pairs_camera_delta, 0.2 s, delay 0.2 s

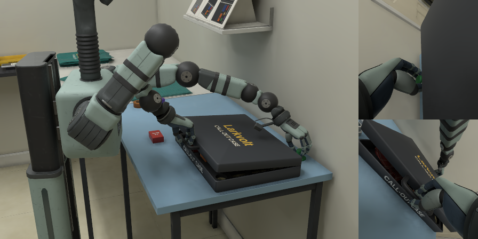R 18 77 1440, 12 91 39, 94 -23 25, 1, tips 13 30 105, 18 44 105, 3 44 105, -11 43 103. L 411 111 1476, 26 89 38, -70 -10 71, 16, tips 13 -24 104, 18 -51 105, 3 -53 105, -11 -47 102. Base. Camera 1484, -2 -93 -37

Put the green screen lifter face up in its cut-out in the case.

R: position x=+0 y=-1 z=+0 rotation rx=-0.1 ry=+0.0 rz=+0.0 grip=-1 thumb thumb_x=+0 thumb_y=+1 thumb_z=+0 index index_x=+0 index_y=-1 index_z=+0 middle middle_x=+0 middle_y=+0 middle_z=+0 ring ring_x=+0 ring_y=-2 ring_z=-1 | L: position x=+0 y=+0 z=+0 grip=-15 thumb thumb_x=+0 thumb_y=-11 thumb_z=-2 index index_x=+0 index_y=+8 index_z=-2 middle middle_x=+1 middle_y=+4 middle_z=-1 ring ring_x=+0 ring_y=+1 ring_z=+0 | base forward=+0 left=+0 turn_left=+0.0
